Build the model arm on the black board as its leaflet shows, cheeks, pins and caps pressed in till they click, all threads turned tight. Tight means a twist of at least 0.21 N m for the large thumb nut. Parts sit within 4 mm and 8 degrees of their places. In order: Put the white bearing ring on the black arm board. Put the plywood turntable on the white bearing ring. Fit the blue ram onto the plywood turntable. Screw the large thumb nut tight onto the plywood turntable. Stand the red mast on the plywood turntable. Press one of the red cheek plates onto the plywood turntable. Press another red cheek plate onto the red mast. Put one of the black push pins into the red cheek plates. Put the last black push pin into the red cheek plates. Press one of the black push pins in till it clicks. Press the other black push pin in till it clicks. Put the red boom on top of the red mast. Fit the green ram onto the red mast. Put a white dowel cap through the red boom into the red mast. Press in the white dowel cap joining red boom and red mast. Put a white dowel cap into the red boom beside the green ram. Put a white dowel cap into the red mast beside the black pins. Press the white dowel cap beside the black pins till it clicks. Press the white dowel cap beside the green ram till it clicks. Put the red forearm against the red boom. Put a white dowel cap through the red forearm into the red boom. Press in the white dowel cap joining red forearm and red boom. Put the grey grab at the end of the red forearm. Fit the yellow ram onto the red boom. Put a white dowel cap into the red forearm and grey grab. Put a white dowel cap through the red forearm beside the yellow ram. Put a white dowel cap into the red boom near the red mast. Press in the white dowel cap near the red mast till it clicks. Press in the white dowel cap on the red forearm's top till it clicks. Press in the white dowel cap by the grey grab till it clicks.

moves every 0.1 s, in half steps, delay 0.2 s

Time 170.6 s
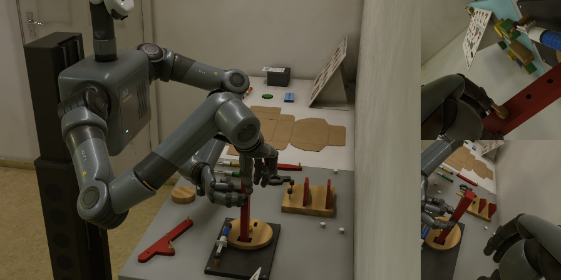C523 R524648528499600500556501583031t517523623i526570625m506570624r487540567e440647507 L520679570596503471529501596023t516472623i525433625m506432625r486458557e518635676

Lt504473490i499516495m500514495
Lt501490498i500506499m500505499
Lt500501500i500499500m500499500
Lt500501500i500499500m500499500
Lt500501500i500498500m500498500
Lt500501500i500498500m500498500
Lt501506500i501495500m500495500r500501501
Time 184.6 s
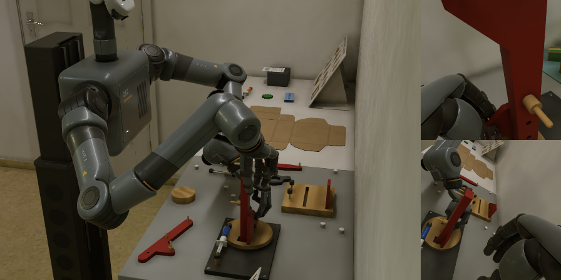C523 R524648528499600500556501583031t517523623i526570625m506570624r487540567e440647507 L528700579491591459404503528003t517464623i524445624m506445623r486457556e516634693

L502496501t504474489i499512495m500512494
L502496501500500500500t501491497i500504498m500504498
Lt500501500i500499500m500499500
Lt500501500i500499500
Lt500501500i500498500m500498500
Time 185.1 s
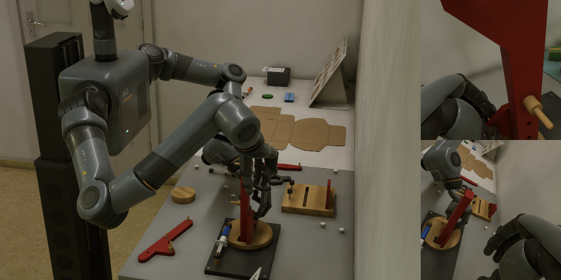C523 R524648528499600500556501583031t517523623i526570625m506570624r487540567e440647507 L528700579490591459404502528005t517466623i524444624m506445624r486457556e516634693

Lt500501499i500497500m500498500
Lm500497500
Lt500501499m500498500
hold
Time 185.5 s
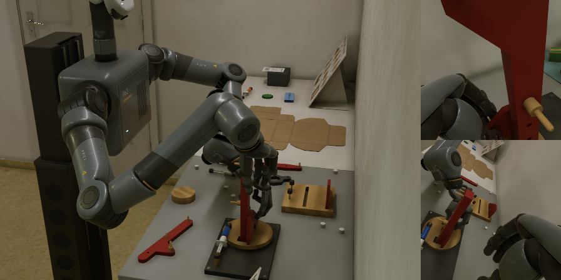C523 R524648528499600500556501583031t517523623i526570625m506570624r487540567e440647507 L528699579491591459404503528010t516468623i525441624m506442624r486457556e516634693

hold
hold
L501480511t500502501i500496500m500496500r500502504
L502456520r500503506e503464524
L504430522499500502500m500496501r500502508e504446526
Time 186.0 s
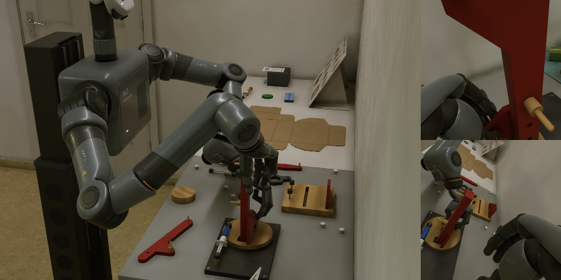C523 R524648528499600500556501583031t517523623i526570625m506570624r487540567e440647507 L528699579490591459404502528012t516469622i525441624m506441624r486457556e516634693

L506414527498498501500i500498501e499444537
L526428552486492504500t501500500r500500504e479460569
L549454578476484511500i500499500e457474598
L570478591474484517500r500500502e447480597
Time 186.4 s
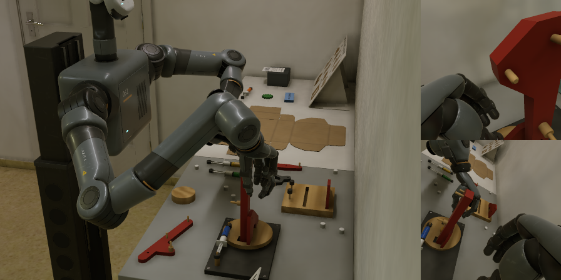C523 R524648528499600500556501583031t517523623i526570625m506570624r487540567e440647507 L532682587491588454403502525018t516471623i525436625m506436625r487460565e514622705

L583498590477490520500e451474577
L593504585483494520500e466464550
L597500574491500516500e481454528
L601498567495504511500e495448503
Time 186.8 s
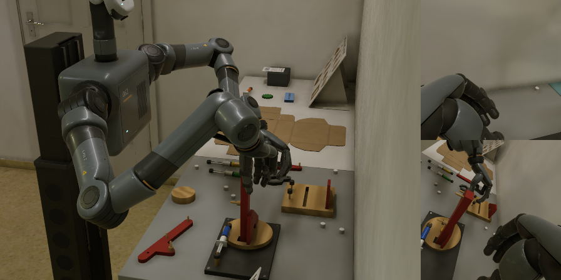C523 R524648528499600500556501583031t517523623i526570625m506570624r487540567e440647507 L549679606483577439402492516018t517471623i525436624m506436625r487460567e504616722

L604500563e508446488
L607504560499502496500e516458476
L604512555500502487500e518484474
L594536550498498479500
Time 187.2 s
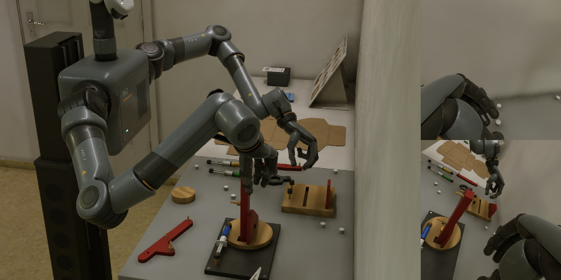C523 R524648528499600500556501583031t517523623i526570625m506570624r487540567e440647507 L572679620479575437402489519018t517471623i525436624m506436625r487460567e505605720

L577558543498494472500
L554568535497492476500
L534562525495492484500
L517542514497494491500
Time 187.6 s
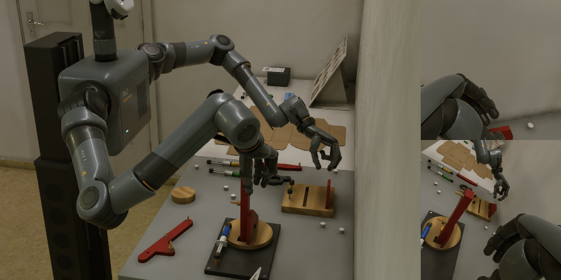C523 R524648528499600500556501583031t517523623i526570625m506570624r487540567e440647507 L590690629494576435402506517018t517471623i525436624m506436625r487460567e506622719

L505520504499496496500
L500506500
hold
hold
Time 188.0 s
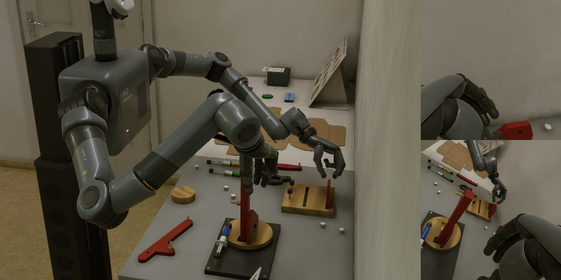C523 R524648528499600500556501583031t517523623i526570625m506570624r487540567e440647507 L592696631499575434402511514018t517471623i525436624m506436625r487460567e504631719

hold
L500516500499498498500t500499500i500501500m500502500
L500532500t500497500m500502500
L500536500t501487497i500506499m500506498r500500498
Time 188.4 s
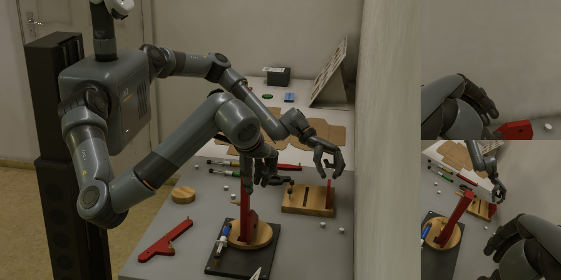C523 R524648528499600500556501583031t517523623i526570625m506570624r487540567e440647507 L592696631499575434402511514018t517471623i525436624m506436625r487460567e503632719

L501528498t500499500i500501500m500501500r500501500
L500516500t501491498i500505499m500505498r500500499
Lt499505502i500499501m500498501r500500501
hold
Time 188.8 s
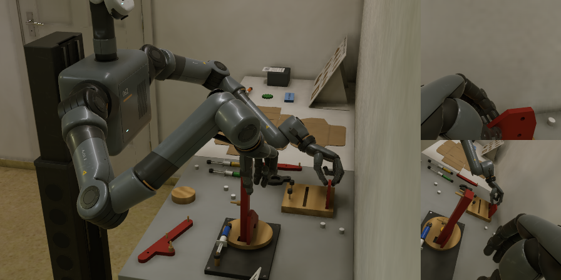C523 R524648528499600500556501583031t517523623i526570625m506570624r487540567e440646507 L592703631500575434402512513009t517465622i525439624m506440624r487460566e502639717

Lt499506501i500498501m500497501
Lt500502500i500499500
Lt500496500i500504500m500503500
Lt500494500i499506500m500506500
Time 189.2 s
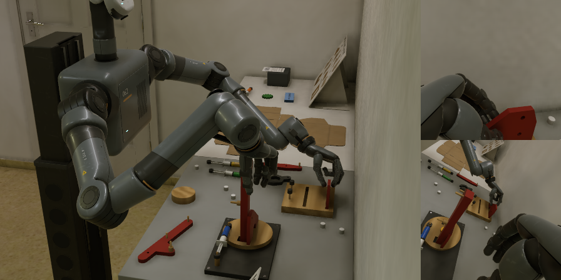C523 R524648528499600500556501583031t517523623i526570625m506570624r487540567e440647507 L592703631500575434402512513014t517469624i525438625m506438625r487460567e502639717

L500500500t500494500
Lt500494500i499507500m500506500
L500500500t501492497i500505498m500504498
Lt503478491i499511495m500509494r500500498
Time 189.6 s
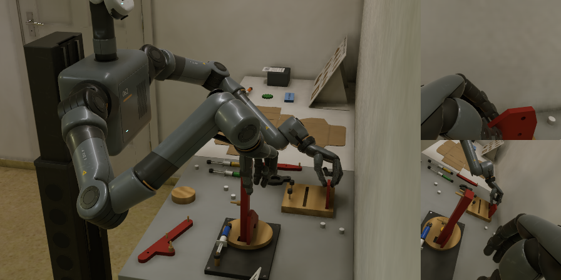C523 R524648528499600500556501583031t517523623i526570625m506570624r487540567e440646507 L592703631500575434402512513006t516465624i524443626m506442626r487460567e502639717

L500500500t505466483i499517492m500515491r500500497
Lt505464481i499518491m500516490
Li498520491m500517491r500500497
Lr500500497
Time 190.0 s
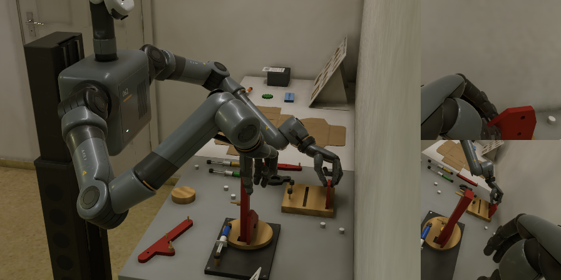C523 R524648528499600500556501583031t517523623i526570625m506570624r487540567e440647507 L592703631500575434402512513003t516462623i524443625m506443624r487460564e502639717

hold
Lr500500497
hold
L500496500
L500480500m500518490r500499498
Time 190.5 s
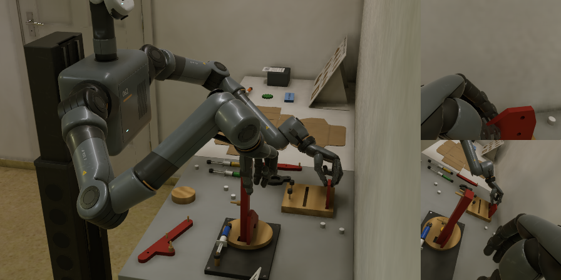C523 R524648528499600500556501583031t517523623i526570625m506570624r487540567e440647507 L592703631500575434402512513002t516462623i524443625m506443624r487460560e502639717

L496456499
L486430498499504498500
L470412495499506496500t506466483r500499499
L439422487499510491500
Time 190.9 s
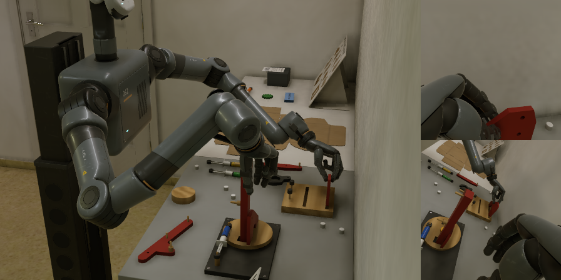C523 R524648528499600500556501583031t517523623i526570625m506570624r487540567e440647507 L591694631500575434402513514002t516462623i524443625m506443624r487459558e502633721

L408440478498514487500
L392464471496514486500
L387480465495512488500
L386494461495508488500e442554524
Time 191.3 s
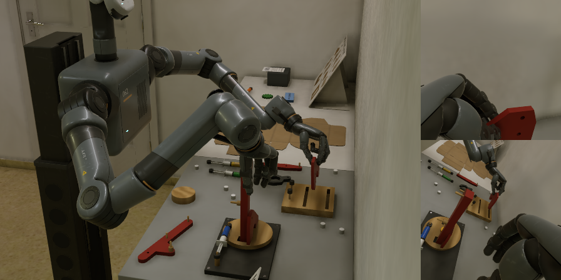C523 R524648528499600500556501583031t517523623i526570625m506570624r487540567e440647507 L573680626501574432405521522003t516462623i524443625m506443624r487458557e492633730

L386498456495504490500
L388498451496502493500
L391494447495498494500
L392492444494494498500
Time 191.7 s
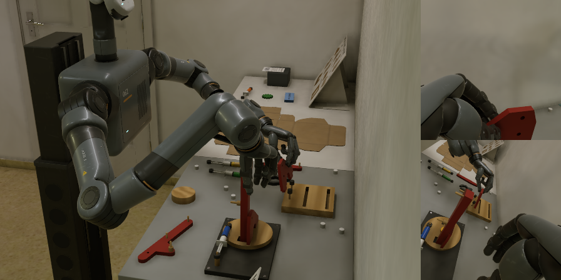C523 R524648528499600500556501583031t517523623i526570625m506570624r487540567e440647507 L548679617504572431408529524003t516462623i524443625m506443624r487458557e480645734

L397492439495492503500
L407508436498490508500e479570454
L419530437498490508500e473574444
L444564451496494499500e448572451
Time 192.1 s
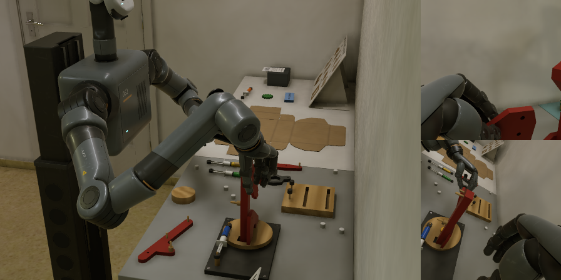C523 R524648528499600500556501583031t517523623i526570625m506570624r487540567e440646507 L526678603508570429406529517003t516462623i524443625m506443624r487458557e472662727

L468592463494498492500e431562458
L474572448e453552448
L478534430497502497500e486544435
L491510441496504499500e508526452
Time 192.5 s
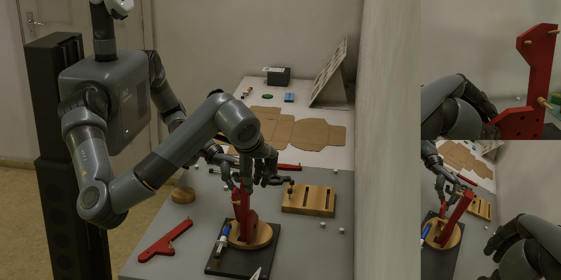C523 R524648528499600500556501583031t517523623i526570625m506570624r487540567e440647507 L517692594512568428406531513003t516462623i524443625m506443624r487458557e463673719

L504504466496504501500e516510476
L509500486498504501500e512502489
Le506500495
hold
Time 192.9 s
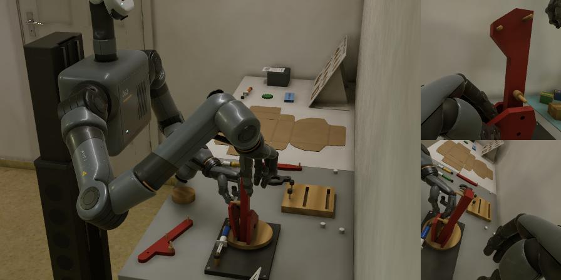C523 R524648528499600500556501583031t517523623i526570625m506570624r487540567e440647507 L516694583511566425407532515003t516462623i524443625m506443624r487458557e463680708

hold
L501500498
hold
Lt507466482i498521490r500499499
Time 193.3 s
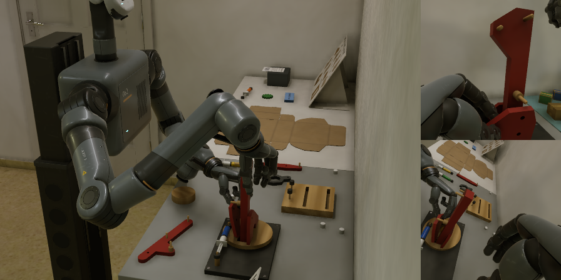C523 R524648528499600500556501583031t517523623i526570625m506570624r487540567e440647507 L516694583510566425407532515003t516462623i524443625m506443624r487458557e463680708

L502500501499500502500
L504502499
L504504499
L502504501
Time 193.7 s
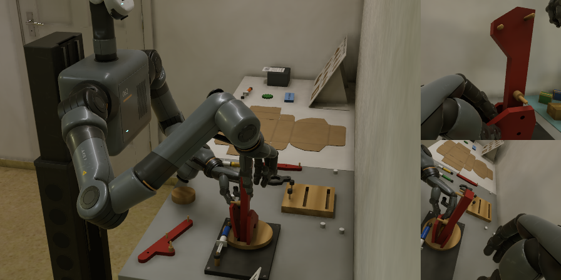C523 R524648528499600500556501583031t517523623i526570625m506570624r487540567e440647507 L517694583510566425406532515002t517462623i524443625m506443624r486457556e463680707

hold
L500504500500498500500
L500504500
L499504502
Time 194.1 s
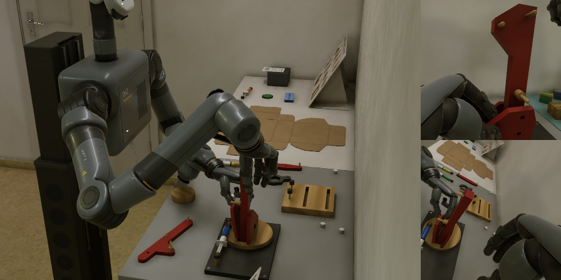C523 R524648528499600500556501583031t517523623i526570625m506570624r487540567e440647507 L517695583510566425406532515002t517462623i524443625m506443624r486457556e463680707

L499504502499496502500
L497504503499492502500
L497504503500492500500
L497504503502494499500
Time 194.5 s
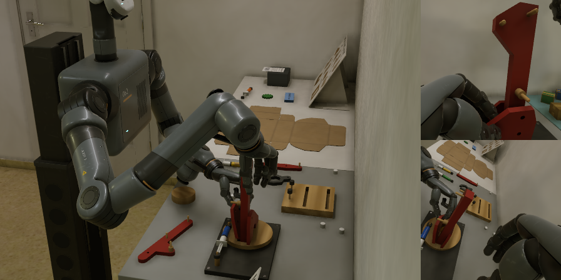C523 R524648528499600500556501583031t517523623i526570625m506570624r487540567e440647507 L517696583512565425406531512002t517462623i524444625m506443624r486457556e461681706

L499506502502498501500
L502506501502504501500
L504508499504506499500
L502508499504506499500
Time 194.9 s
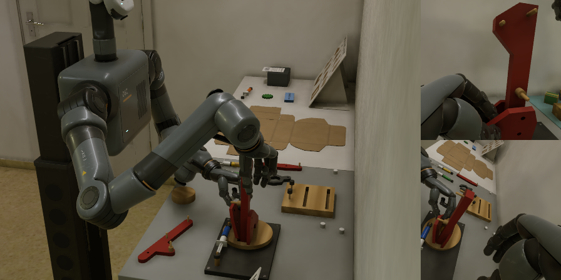C523 R524648528499600500556501583031t517523623i526570625m506570624r487540567e440647507 L516696583513565426406532511002t516462623i524444625m506443624r486457556e460682706

L502508501504506501500
L504508501505504504500
L509508499506500508500
L511508497507496511500e528494492
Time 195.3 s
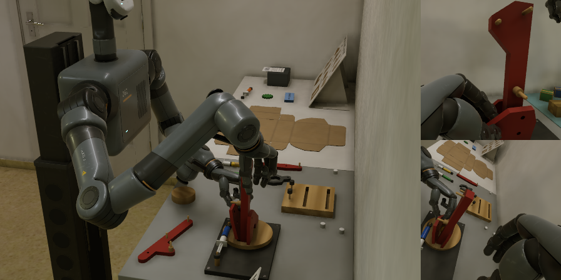C523 R524648528499600500556501583031t517523623i526570625m506570624r487540567e440647507 L516696582510568427406531517002t517462623i524444625m506443624r486457556e464680707

L510502495505494510500e524496489
L510502495505492512500
L508502494505492510500
L506504495504494507500
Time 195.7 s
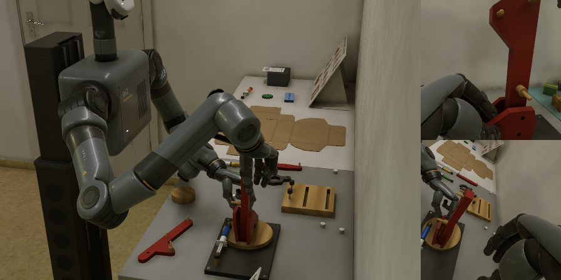C523 R524648528499600500556501583031t517523623i526570625m506570624r487540567e440647507 L519697582507571430404523514002t517462623i524443625m506443624r486457556e469679705

L505504497502496507500
hold
hold
hold
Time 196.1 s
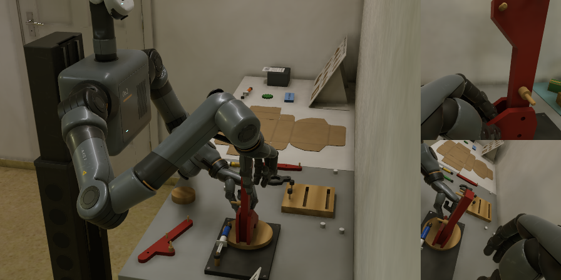C523 R524648528499600500556501583031t517523623i526570625m506570624r487540567e440647507 L520698581505573432402518511002t516462623i524444625m506443624r486457556e470679703

L502504501
L502508501
L502512501
L500516500
L501522498
L502526499
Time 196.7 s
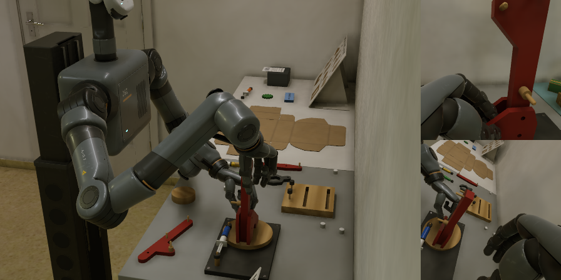C523 R524647528499600500556501583031t517523623i526570625m506570624r487540567e440646507 L520698581506573432402518511002t517462623i524443625m506443624r486457556e470680703

L502530499t505466482i498520491
L502534499
L502538499
L502542499
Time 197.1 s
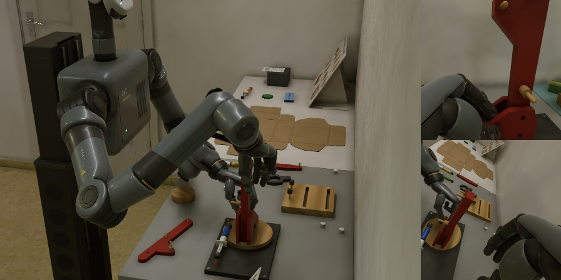C523 R523647528499600500556501583031t517523623i526570625m506570624r487540567e440647507 L520698581507572431403520511002t517462623i524443625m506443625r486457556e469680703

L505502497501500502500
L505502497503500505500
hold
L501506498
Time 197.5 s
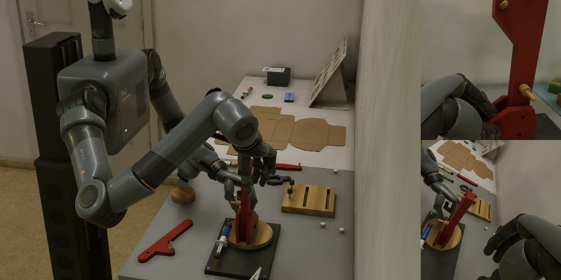C523 R524648528499600500556501583031t517523623i526570625m506570624r487540567e440647507 L520698581507572431403520511002t516462623i524443625m506443625r486457556e469680703

hold
hold
L501508498501500502500
L501512498
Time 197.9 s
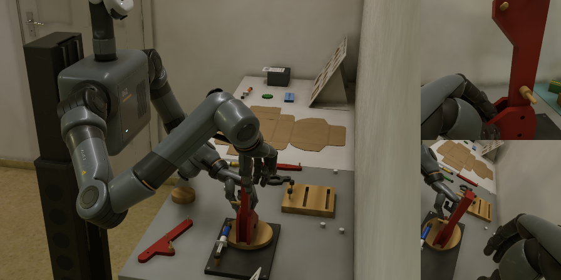C523 R524647528499600500556501583031t517523623i526570625m506570624r487540567e440647507 L520698581506572431402519511002t516462623i524443625m506443625r486457556e469680703

L501518498501500502500
L501524498
L501528498
L501530498
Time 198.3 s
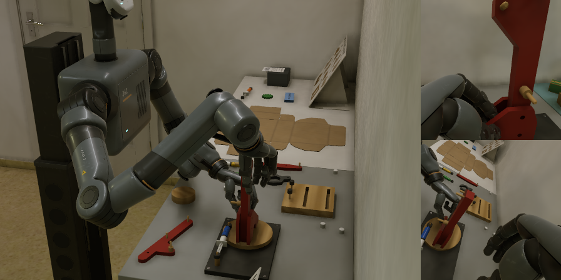C523 R524647528499600500556501583031t517523623i526570625m506570624r487540567e440646507 L520698581507572431403519511002t516462623i524443625m506443625r486457556e468680703

L501530498
L501530498
hold
hold
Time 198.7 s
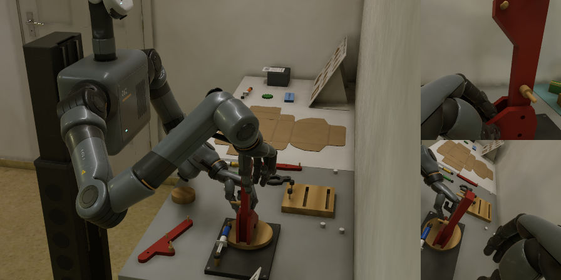C523 R524647528499600500556501583031t517523623i526570625m506570624r487540567e440647507 L520698581507572431403520511002t517461623i524443625m506443625r486457556e468680702

L501532498503500503500
L501534498502500501500
L501536498502500499500
L501536498504500499500
L501536498504500499500
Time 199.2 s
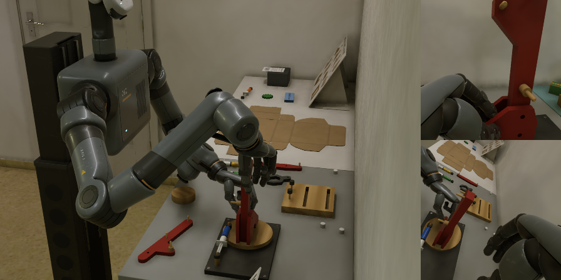C523 R523647528499600500556501583031t517523623i526570625m506570624r487540567e440647507 L520699581510571431403524510002t517461622i524442625m506442625r486457556e466681702

L502536499502500499500
L502536499
L502536499503500503500
hold
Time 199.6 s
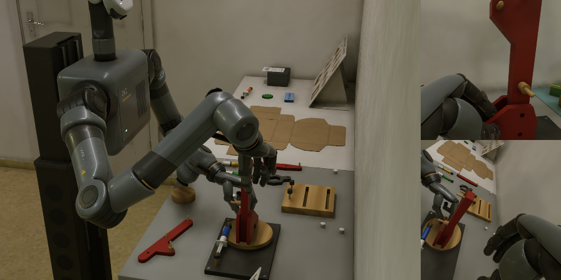C523 R523647528499600500556501583031t517523623i526570625m506570624r487540567e440647507 L519699581513571430404528510002t518460622i525441626m506442625r486457556e465682702

hold
hold
L502526499
L502518499
L502510499
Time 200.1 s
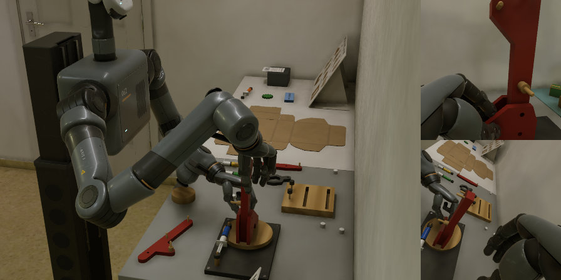C523 R523647528499600500556501583031t517523623i526570625m506570624r487540567e440647507 L519699581513570430405528510002t518460622i525441626m506442625r486457556e464682702

L502508499
L502504499
hold
L502504499
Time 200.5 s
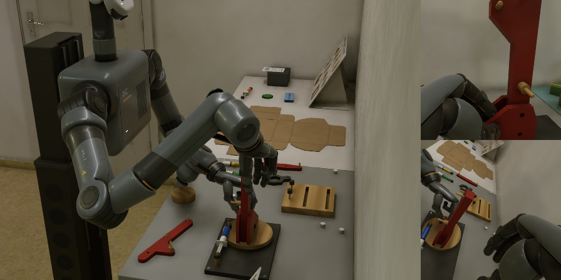C523 R524647528499600500556501583031t517523623i526570625m506570624r487540567e440647507 L519699581512572431404526511002t517460622i525441626m506442625r486457556e465682702

hold
hold
L500500500500500500500
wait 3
Lt503480491i499514495m500512494
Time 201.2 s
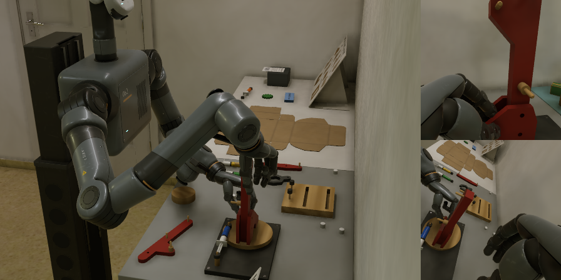C523 R524648528499600500556501583031t517523623i526570625m506570624r487540567e440646507 L520699581512572431404526510003t517461622i525440626m506442625r486457556e465682702

Lt500496499i500502499m500502499
Lt500501500i500499500m500499500
Lt500501500i500499500m500498500
Lt500502500i500499500m500498500
Lt500502500i500498500m500497500
Lt500503499i500498499m500497499
Lt500501499m500497499
L502502499m500497500
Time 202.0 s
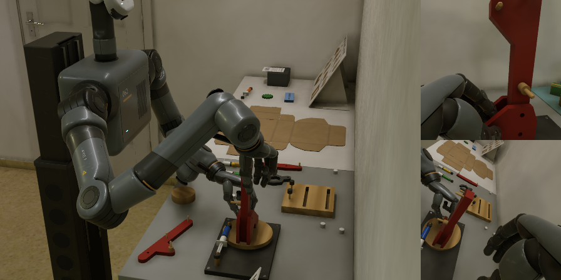C523 R524648528499600500556501583031t517523623i526570625m506570624r487540567e440647507 L519699582512572431404526510009t517464623i525437626m506440625r486457556e465682702

Lm500497500
hold
Lt500500501m500497501
hold
L501496502
L498482514
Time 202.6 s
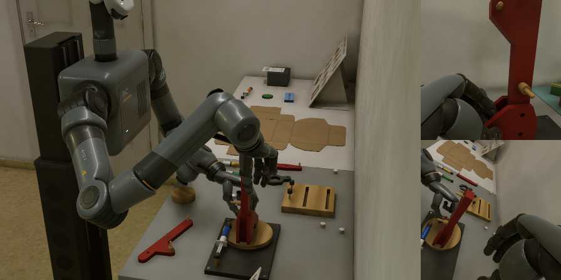C523 R524648528499600500556501583031t517523623i526570625m506570624r487540567e440647507 L520699582512572431404526510011t517464622i525436625m506438624r486457556e465682702

L497462524m500498501
L494438532t500501500m500502500r500501502
L492426531t500502501i500501500r500502506e522480530
L495432524i500502500m500503499r500503507
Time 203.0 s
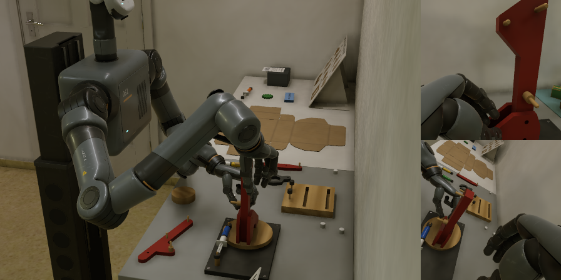C523 R524648528499600500556501583031t517523623i526570625m506570624r487540567e440647507 L519690586512572431404526510012t517464623i525436625m506436625r486457557e465679707

L498448514t500502501r500502506
L498470506i500502499r500500505
L499488502
L499498502i500501500r500500502
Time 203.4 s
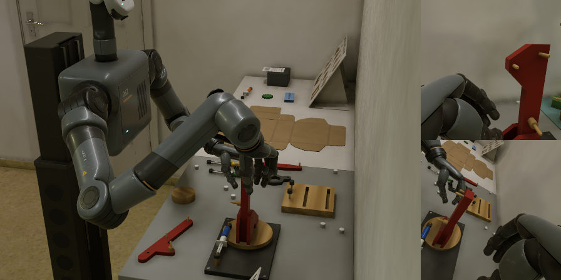C523 R524648528499600500556501583031t517523623i526570625m506570624r487540567e440647507 L518679590512572431404526510012t517467624i525438625m506438625r487460565e469677710

hold
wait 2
Lt500501500i500499500
L500500500t499509501i501490502m500506495
Lt499524503i502474503m500517480
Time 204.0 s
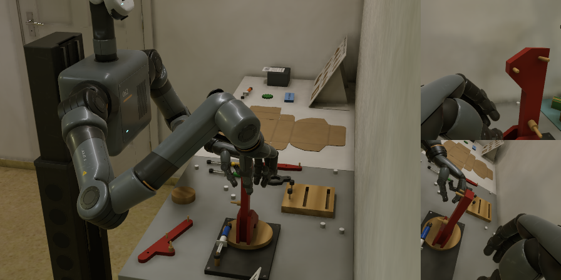C523 R524648528499600500556501583031t517523623i526570625m506570624r487540567e440647507 L518679590512572431404526510012t517467624i525439625m506439625r487460567e469677710

Lt500537500i504463500m500518464
Lt500536496i503467496m500508461
Lt501524496m500502474
Lm500501489
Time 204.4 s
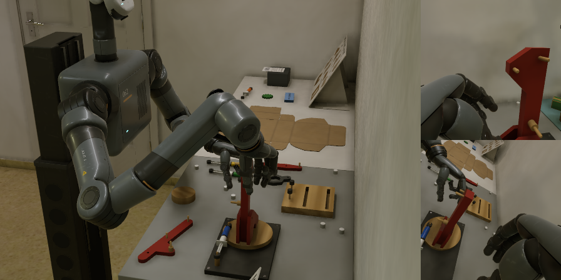C523 R524648528499600500556501583031t517523623i526570625m506570624r487540567e440647507 L518679590512572431404526510038t516489627i527414628m506455604r487460567e469677710

Lm500500494
Lt500502500
hold
hold
